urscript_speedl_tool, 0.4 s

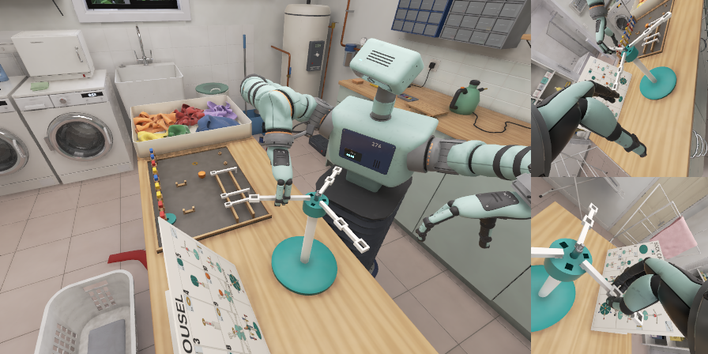R 45 385 433, -4 100 -1, 3 0 -100, 13, tips 13 26 104, 18 51 105, 3 52 105. L 332 339 285, 0 100 -1, 97 0 -22, 81, tips 13 10 103, 18 -89 104, 3 -90 105. Base. Camera 647, 1 60 80, 100 -2 0

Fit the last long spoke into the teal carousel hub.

speedl(in_tool([0.000, 0.000, 0.000, 0.00, 0.00, 0.00]), a=5) # right
rq_move(208) # right
set_thumb([-0.004, -0.047, 0.015]) # right
set_index([0.002, 0.033, 0.011]) # right
set_middle([-0.001, 0.016, 0.006]) # right
speedl(in_tool([0.000, 0.000, 0.000, 0.00, 0.00, 0.00]), a=5) # left
rq_move(0) # left
set_thumb([0.000, 0.000, 0.000]) # left
set_index([0.000, 0.000, 0.000]) # left
set_middle([0.000, 0.000, 0.000]) # left
set_base([0.000, 0.000, 0.000])
